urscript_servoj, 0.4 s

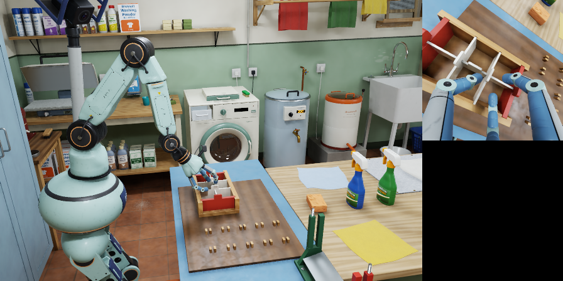R joints 20 27 140 -26 -30 102, 438 -113 116, 60 -1 -80, -6 -100 -3, 41, tips 0 -29 146, 24 14 147, -24 14 146. Torso joints 307. Base. Camera 151 -1335 787, 22 91 -36, 97 -25 -3
servoj([0.3471, 0.4681, 2.4366, -0.4482, -0.5260, 1.7747])
rq_move(182)
set_thumb([0.000, -0.029, 0.146])
set_index([0.024, 0.014, 0.147])
set_middle([-0.024, 0.014, 0.146])
set_torso([0.307])
set_base([0.000, 0.000, 0.0000])

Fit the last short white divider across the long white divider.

servoj([0.4683, 0.3225, 2.4269, -0.8013, -0.4206, 2.0410])
rq_move(180)
set_index([0.025, 0.015, 0.147])
set_middle([-0.025, 0.015, 0.146])
